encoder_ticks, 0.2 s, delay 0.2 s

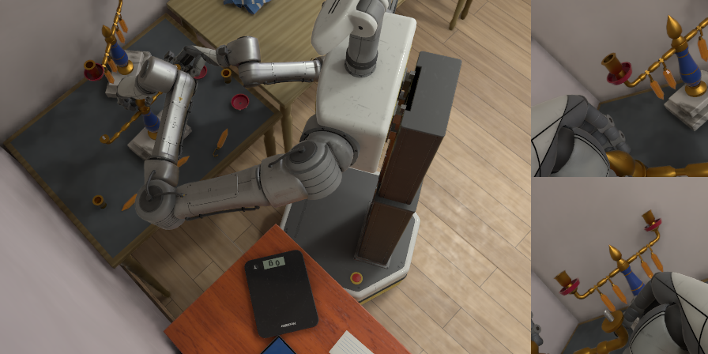R joints 3 11 -29 116 -11 -43 98, 609 -76 222, 50 78 -37, 84 -54 0, 12, tips 15 30 134, 17 71 136, 7 47 81, -11 43 72. L joints 62 35 -67 109 33 -91 84, 663 50 259, 0 1 -100, -100 -7 0, 22, tips 16 -33 134, 25 -71 135, 6 -71 135, -11 -67 131. Torso joints 811. Base. Camera -29 705 1702, 17 -34 -92, -95 -31 -7
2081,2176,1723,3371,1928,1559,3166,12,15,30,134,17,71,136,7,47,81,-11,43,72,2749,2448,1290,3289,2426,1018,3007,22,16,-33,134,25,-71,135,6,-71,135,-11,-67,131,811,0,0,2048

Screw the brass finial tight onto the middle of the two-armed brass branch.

2080,2176,1724,3370,1928,1561,3166,12,16,30,134,16,71,136,6,47,80,-11,43,72,2768,2565,1283,3283,2656,1388,2470,6,19,-65,120,23,-50,128,6,-60,131,-11,-66,131,811,0,0,2048
